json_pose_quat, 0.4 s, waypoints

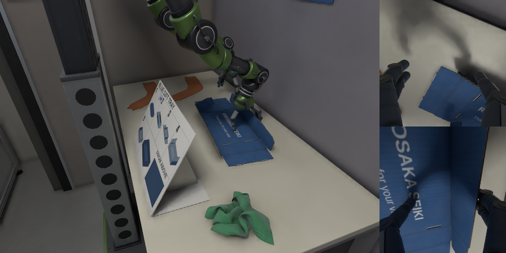R 510 -98 31, 21 -1 -98, 98 -5 21, 100, tips 0 -59 146, 12 58 147, -12 58 146. L 571 226 58, -3 10 -99, 28 -95 -10, 120, tips 0 69 145, 12 -68 147, -12 -68 147. Base. Camera -3 -937 625, 24 81 -53, 95 -30 -4
{"right": {"position": [0.510, -0.098, 0.031], "rotation": [0.075, 0.721, 0.686, 0.072], "gripper": 0.100, "thumb": [0.000, -0.059, 0.146], "index": [0.012, 0.058, 0.147], "middle": [-0.012, 0.058, 0.146]}, "left": {"position": [0.571, 0.226, 0.058], "rotation": [0.050, -0.989, -0.141, 0.009], "gripper": 0.120, "thumb": [0.000, 0.069, 0.145], "index": [0.012, -0.068, 0.147], "middle": [-0.012, -0.068, 0.147]}, "base": [0.000, 0.000, 0.000]}

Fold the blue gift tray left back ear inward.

{"right": {"position": [0.512, -0.099, 0.024], "rotation": [0.090, 0.719, 0.684, 0.084], "gripper": 0.085, "thumb": [0.000, -0.052, 0.147], "index": [0.012, 0.059, 0.147], "middle": [-0.012, 0.059, 0.147]}, "left": {"position": [0.567, 0.222, 0.046], "rotation": [0.050, -0.988, -0.144, 0.007], "index": [0.012, -0.068, 0.146], "middle": [-0.012, -0.068, 0.146]}}
